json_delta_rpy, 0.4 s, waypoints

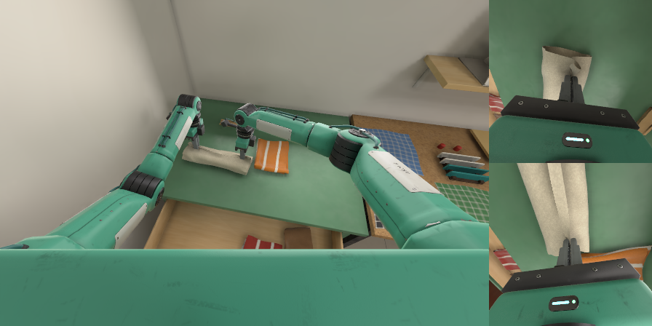R 634 8 830, -16 7 -98, 95 -25 -17, 3. L 694 225 829, -18 5 -98, 95 -24 -18, 3. Base. Head 0 55. Camera 129 1 1503, 57 0 -82, 0 -100 0

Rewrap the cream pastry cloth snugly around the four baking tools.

{"right": {"position": {"x": 7.5, "y": -2.2, "z": -2.4}, "grip": 0.04}, "left": {"position": {"x": 4.0, "y": -0.8, "z": -1.1}, "grip": 0.04}, "base": {"forward": 0.0, "left": -0.1, "turn_left": 0.0}}
